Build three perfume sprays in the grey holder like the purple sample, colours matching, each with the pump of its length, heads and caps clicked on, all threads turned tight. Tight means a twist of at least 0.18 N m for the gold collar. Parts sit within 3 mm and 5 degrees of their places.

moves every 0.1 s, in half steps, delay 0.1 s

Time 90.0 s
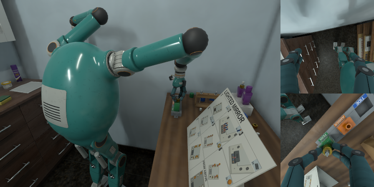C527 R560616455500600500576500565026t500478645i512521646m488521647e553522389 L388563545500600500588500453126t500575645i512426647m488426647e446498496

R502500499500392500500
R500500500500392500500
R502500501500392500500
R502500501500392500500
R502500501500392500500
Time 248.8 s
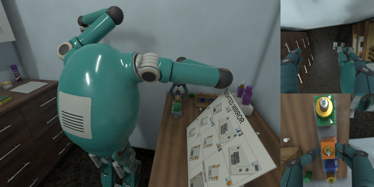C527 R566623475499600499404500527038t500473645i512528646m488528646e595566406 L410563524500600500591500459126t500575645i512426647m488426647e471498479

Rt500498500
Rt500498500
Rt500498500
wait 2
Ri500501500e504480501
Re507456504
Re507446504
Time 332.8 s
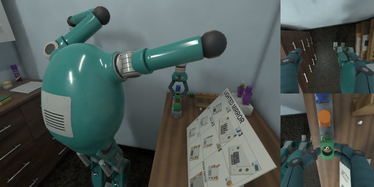C527 R561608455500600499596500472029t500477645i512523646m488523646e567525385 L392563527500600500591500458126t500575645i512426647m488426647e451497482

R500510500
R500510500
R500512500
R500512500
R500510500
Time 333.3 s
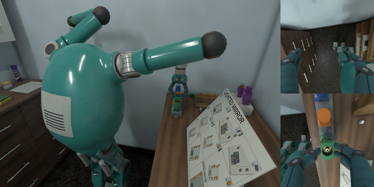C527 R561611455500600499596500472029t500477645i512523646m488523646e568526386 L392563527500600500591500458126t500575645i512426647m488426647e451497482

R500510500
R500512500
R500512500
R500508500
R500506500
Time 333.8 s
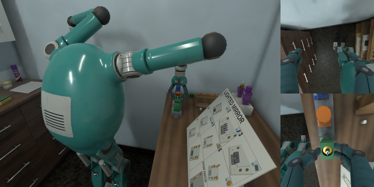C527 R560614455500600499596500472029t500477645i512523646m488523646e568526387 L392563527500600500591500458126t500575645i512426647m488426647e451497482

R500506500
R500508500
R500508500
R500506500
R500500500
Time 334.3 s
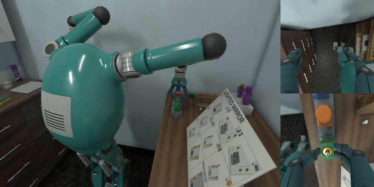C527 R560616455500600500596500472029t500477645i512523646m488523646e569527387 L392563527500600500591500458126t500575645i512426647m488426647e451497482

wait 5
Rt500506498i500495499m500495499
Rt500500501i500499500m500499500
Rt500498500i500502500m500502500
Rt500497500i500503500m500503500
Rt500497499i500504500m500504500
Rt500496500i500504500m500504500
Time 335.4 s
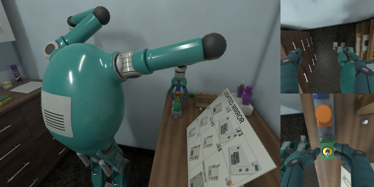C527 R560616455500600499596500472034t500474645i512525646m488525646e569527387 L392563527500600500591500458126t500575645i512426647m488426647e451497482

hold
Rt500497500i500502500
Rt500498500
Ri500501500m500501500
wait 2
R501484498
R501464498
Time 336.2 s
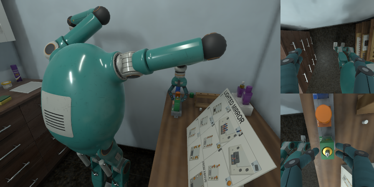C527 R560616455500600499596500472042t500470645i512529647m488529646e569527387 L392563527500600500591500458126t500575645i512426647m488426647e451497482

R502438499
R509424492t500504500i500496500m500496500
R535448466i500495500
R561486438t500504500m500496500
R575516426501500498500t500504500i500495500m500496500
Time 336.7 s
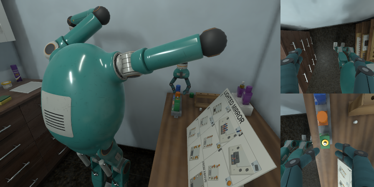C527 R564602452500600500596500473037t500472645i512527647m488527646e564522380 L392563527500600500591500458126t500575645i512426647m488426647e451497482

R579532429t500504500i500495500m500496500
R585542451499500498500t500504500m500496500
R590546484499500498500t500501500i500499500m500499500
R581548529t500505499i500496499m500496499
R570544568499500498500t500501500i500499500m500499500
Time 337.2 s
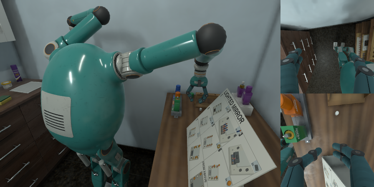C527 R585610437501600499596499472027t500477645i512521646m488522646e561519375 L392563527500600500591500458126t500575645i512426647m488426647e451497482

R558540589499500496500t500506498i500495499m500496499
R546538594t500501500i500499500m500500501
R534550576t500499501i500501501
R524560555e521540566
R513558527
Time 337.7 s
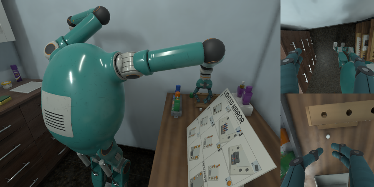C527 R600622457502600499596497472021t500481645i512518646m488520646e572534395 L392563527500600500591500458126t500575645i512426647m488426647e451497482

R505542510i500501500
R501524498
R498508499
hold
hold
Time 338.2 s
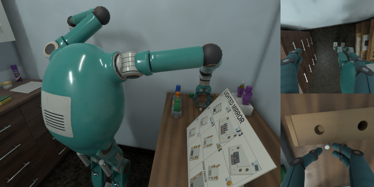C527 R602631461503600499596497472024t500479646i512520647m488521647e574538401 L392563527500600500591500458126t500575645i512426647m488426647e451497482

hold
hold
R498504499
R498508499
R496510499
R498510499
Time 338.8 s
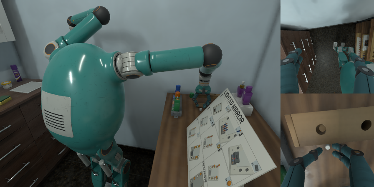C527 R602632461503600499596497473024t500479646i512520647m488521647e574538401 L392563527500600500591500458126t500575645i512426647m488426647e451497482

R498510499
R498510499
R498510499
R500510500
R502510501
